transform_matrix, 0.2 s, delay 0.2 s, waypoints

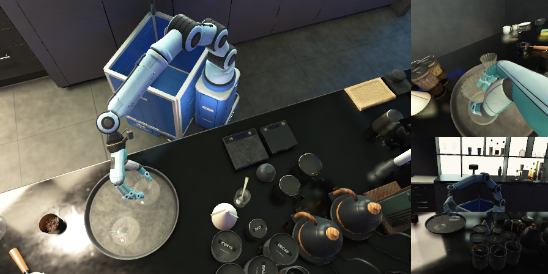R 290 -832 90, 73 2 -68, 2 -100 -1, 44, tips 18 24 148, 25 86 150, 5 86 149, -15 81 145, -33 83 130. Camera 586 -1026 1120, -16 41 -90, 90 42 4
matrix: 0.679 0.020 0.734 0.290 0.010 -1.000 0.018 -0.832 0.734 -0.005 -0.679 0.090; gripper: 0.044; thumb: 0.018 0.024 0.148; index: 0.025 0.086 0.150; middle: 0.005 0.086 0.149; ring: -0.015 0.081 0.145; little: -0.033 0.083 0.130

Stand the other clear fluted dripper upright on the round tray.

matrix: 0.633 0.023 0.774 0.290 0.012 -1.000 0.020 -0.832 0.774 -0.004 -0.633 0.075; gripper: 0.029; thumb: 0.019 0.041 0.145; index: 0.024 0.074 0.147; middle: 0.005 0.082 0.148
